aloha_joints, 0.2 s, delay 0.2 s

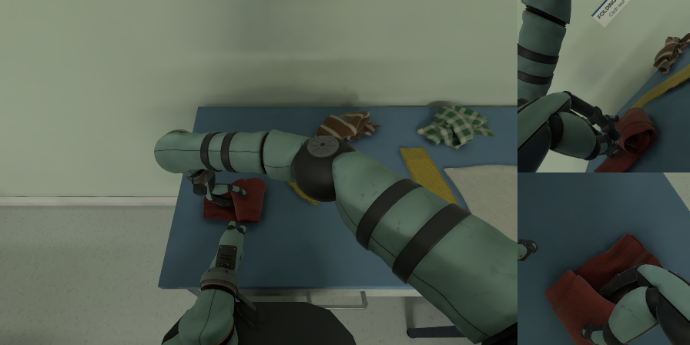R joints 89 -7 -89 47 118 -117 21, 424 50 841, 3 -88 -48, -2 48 -88, 30, tips 13 18 104, 18 60 105, 4 63 106. L joints -12 15 -55 132 -45 -66 72, 321 43 866, 62 -6 -79, -78 8 -62, 0, tips 11 -40 102, 21 -40 103, 2 -41 106. Torso joints 250. Base. Head 0 48. Camera 130 1 1366, 58 0 -82, 0 -100 0
[-0.203, 0.255, -0.969, 2.300, -0.783, -1.144, 1.256, 0.00, 0.011, -0.040, 0.102, 0.021, -0.040, 0.103, 0.002, -0.041, 0.106, 1.546, -0.124, -1.548, 0.821, 2.060, -2.043, 0.360, 0.38, 0.013, 0.018, 0.104, 0.018, 0.060, 0.105, 0.004, 0.063, 0.106, 0.250, 0.000, 0.000, 0.000, 0.000, 0.839]

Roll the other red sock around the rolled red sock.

[-0.203, 0.255, -0.969, 2.301, -0.783, -1.144, 1.256, 0.01, 0.008, -0.038, 0.103, 0.021, -0.040, 0.103, 0.002, -0.042, 0.106, 1.557, -0.117, -1.523, 0.836, 2.056, -2.022, 0.354, 0.35, 0.013, 0.018, 0.104, 0.018, 0.060, 0.105, 0.004, 0.061, 0.106, 0.250, 0.000, 0.000, 0.000, -0.001, 0.839]
